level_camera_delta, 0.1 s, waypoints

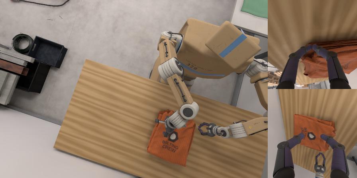R 192 921 -142, -7 95 -30, 21 31 93, 47, tips 0 -32 146, 0 31 147. L 502 1141 -181, -29 96 -4, -31 -13 -94, 0, tips 0 7 146, 0 -7 147. Base. Camera 1216, 0 99 10, 100 0 0

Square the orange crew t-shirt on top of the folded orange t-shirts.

R499500500500500500501t500500500i500500500 L499510500496500498500t500491496i500514493 B500500500
